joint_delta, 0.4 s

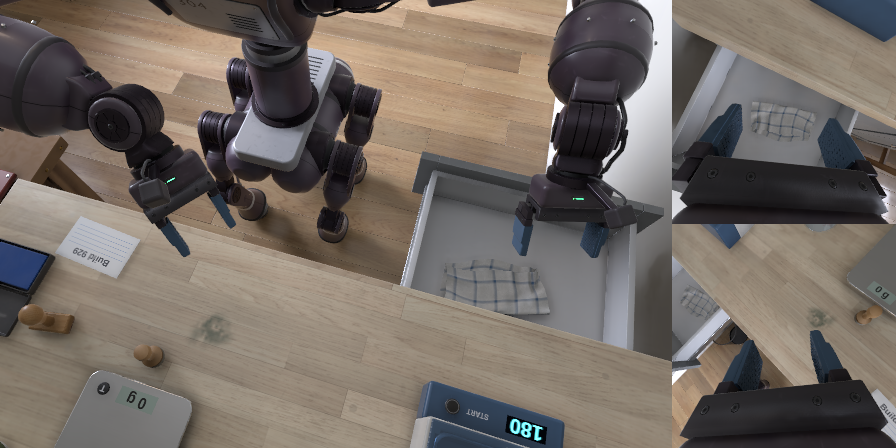R joints 133 40 -92 108 -111 44 61, 631 158 1066, 42 56 -72, 79 -61 -1, 60. L joints -47 75 64 115 79 -49 -158, 477 646 993, 60 15 -79, 26 -97 1, 94. Torso joints 139. Camera 813 417 1625, -40 -14 -91, -29 96 -2

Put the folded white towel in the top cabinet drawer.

done
